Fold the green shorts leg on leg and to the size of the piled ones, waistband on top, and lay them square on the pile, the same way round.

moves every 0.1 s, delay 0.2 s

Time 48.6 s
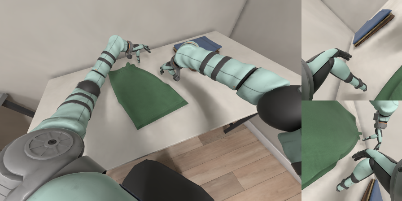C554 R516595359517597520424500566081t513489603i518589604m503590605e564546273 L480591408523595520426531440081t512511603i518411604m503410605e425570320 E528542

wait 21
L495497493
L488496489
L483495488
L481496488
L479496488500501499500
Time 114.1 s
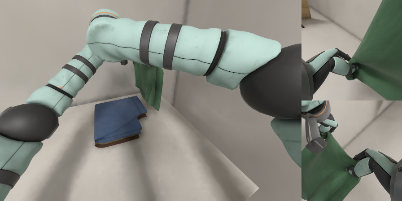C533 R501519349530581550542442570001t515536602i517550605m507549604e545508277 L482519391527569567456571445000t518464602i518449606m501455605e434537288 E500512

hold
hold
hold
hold
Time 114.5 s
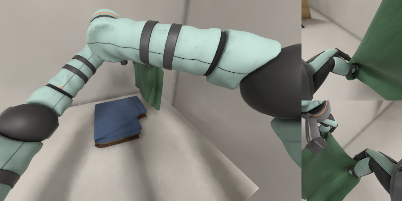C533 R501519349530581550542442570001t515536602i517550605m507549604e545508277 L482519391527569567456571445000t518464602i518449606m501455605e434537288 E500512

hold
hold
hold
hold
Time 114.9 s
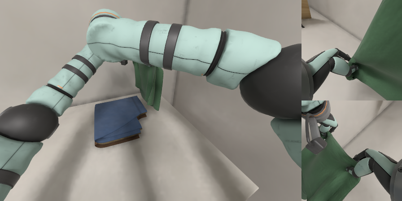C533 R501519349530581550542442570001t515536602i517550605m507549604e545508277 L482519391527569567456571445000t518464602i518449606m501455605e434537288 E500512

hold
hold
hold
hold
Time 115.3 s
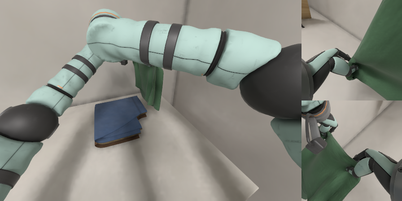C533 R501519349530581550542442570001t515536602i517550605m507549604e545508277 L482519391527569567456571445000t518464602i518449606m501455605e434537288 E500512

hold
hold
hold
hold
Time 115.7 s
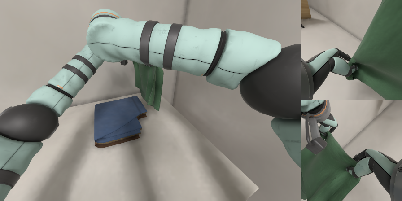C533 R501519349530581550542442570001t515536602i517550605m507549604e545508277 L482519391527569567456571445000t518464602i518449606m501455605e434537288 E500512

hold
hold
R501501497499500500500 L501501496499500500500
R501505497498501500500 L501505496499501500500
R500507497498501500500 L501507497499501500500
